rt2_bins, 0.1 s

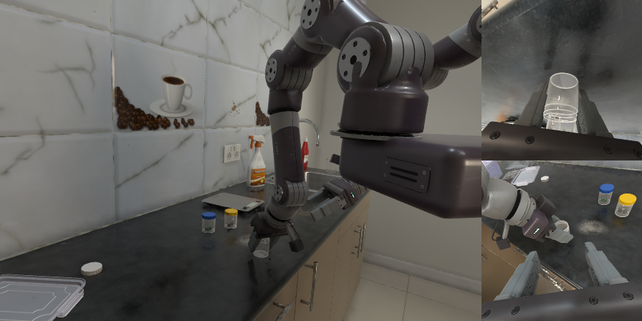R 387 118 128, 6 85 -53, 100 -7 0, 68. L 399 253 27, 56 11 -82, -18 98 1, 43. Camera -350 495 387, 96 -22 -16, -22 -97 5

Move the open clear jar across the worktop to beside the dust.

0 128 128 128 128 128 128 71 128 128 128 128 128 128 76
